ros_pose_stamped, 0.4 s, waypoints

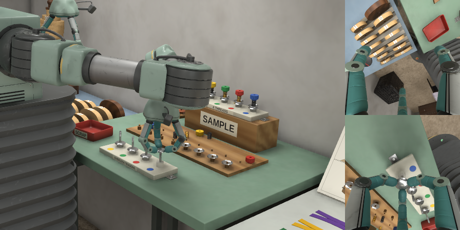R 346 -307 60, 0 0 -100, -50 87 0, 23, tips 0 -21 132, 17 9 132, -16 9 132. L 382 231 260, 0 0 -100, 0 -100 0, 142, tips 0 82 147, 71 -41 147, -71 -41 147. Base. Camera -494 -1268 559, 64 70 -30, 75 -66 4
right_pose: {position: {x: 0.3460, y: -0.3074, z: 0.0595}, orientation: {x: -0.257, y: 0.966, z: -0.001, w: 0.000}}
right_gripper: {position: 0.0233}
right_thumb: {thumb_x: 0.0000, thumb_y: -0.0209, thumb_z: 0.1322}
right_index: {index_x: 0.0174, index_y: 0.0094, index_z: 0.1322}
right_middle: {middle_x: -0.0158, middle_y: 0.0090, middle_z: 0.1321}
left_pose: {position: {x: 0.3820, y: 0.2307, z: 0.2603}, orientation: {x: -1.000, y: -0.001, z: 0.001, w: 0.000}}
left_gripper: {position: 0.1421}
left_thumb: {thumb_x: 0.0000, thumb_y: 0.0820, thumb_z: 0.1466}
left_index: {index_x: 0.0711, index_y: -0.0410, index_z: 0.1465}
left_middle: {middle_x: -0.0711, middle_y: -0.0410, middle_z: 0.1465}
base: {forward: 0.0000, left: 0.0000, turn_left: 0.000}

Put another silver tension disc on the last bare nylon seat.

right_pose: {position: {x: 0.3461, y: -0.3072, z: 0.0558}, orientation: {x: -0.257, y: 0.966, z: -0.001, w: 0.000}}
right_gripper: {position: 0.0084}
right_thumb: {thumb_x: 0.0000, thumb_y: -0.0181, thumb_z: 0.1307}
right_index: {index_x: 0.0141, index_y: 0.0069, index_z: 0.1302}
right_middle: {middle_x: -0.0119, middle_y: 0.0066, middle_z: 0.1305}
left_pose: {position: {x: 0.3820, y: 0.2305, z: 0.2603}, orientation: {x: -1.000, y: -0.001, z: 0.001, w: 0.000}}
